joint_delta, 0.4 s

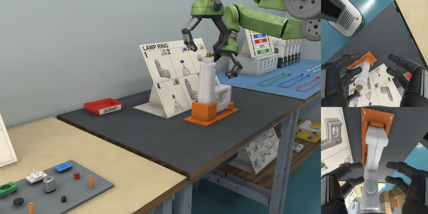R joints 5 0 55 47 159 130 -46, 547 -130 150, 0 43 -90, -100 0 0, 48, tips 18 -32 130, 18 32 131, -18 32 131, -18 -32 130. L joints -12 -6 88 36 75 -165 -52, 511 106 285, -1 0 -100, 75 66 0, 59, tips 18 38 139, 18 -37 139, -18 -38 139, -18 37 139. Torso joints 776. Base. Camera 143 960 399, 50 -81 -31, -85 -53 1

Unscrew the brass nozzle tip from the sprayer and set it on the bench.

R500503488505503495502499t500500501i500500500m500500500r500499500 L430579451446411598159501t500500501i500500500m500500500r500500500 T504 B500500500
